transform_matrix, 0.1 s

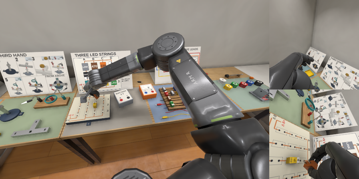R 585 -9 105, 20 -23 -95, 76 65 0, 13, tips 15 33 124, 23 61 125, 6 61 125, -10 42 56, -21 41 52. L 435 369 440, 77 -22 -60, -50 -79 -35, 96, tips 15 12 123, 21 -106 124, 4 -106 125, -13 -107 122, -28 -104 102. Base. Head -25 40. Camera 100 -35 560, 65 -33 -69, -43 -90 3
right matrix: -0.623 0.757 0.199 0.585 0.719 0.654 -0.235 -0.009 -0.308 -0.003 -0.951 0.105; gripper: 0.013; thumb: 0.015 0.033 0.124; index: 0.023 0.061 0.125; middle: 0.006 0.061 0.125; ring: -0.010 0.042 0.056; little: -0.021 0.041 0.052
left matrix: 0.397 -0.502 0.768 0.435 -0.567 -0.792 -0.225 0.369 0.722 -0.346 -0.600 0.440; gripper: 0.096; thumb: 0.015 0.012 0.123; index: 0.021 -0.106 0.124; middle: 0.004 -0.106 0.125; ring: -0.013 -0.107 0.122; little: -0.028 -0.104 0.102
base: 0.000 0.000 0.000
head: -0.444 0.699

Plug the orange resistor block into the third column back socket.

right matrix: -0.430 0.892 0.136 0.569 0.848 0.451 -0.277 -0.010 -0.308 -0.004 -0.951 0.105; gripper: 0.000; thumb: 0.017 0.050 0.118; index: 0.022 0.052 0.122; middle: 0.005 0.052 0.122; ring: -0.010 0.044 0.056; little: -0.021 0.042 0.051
left matrix: 0.397 -0.502 0.768 0.435 -0.567 -0.792 -0.224 0.369 0.721 -0.347 -0.599 0.440
head: -0.442 0.697
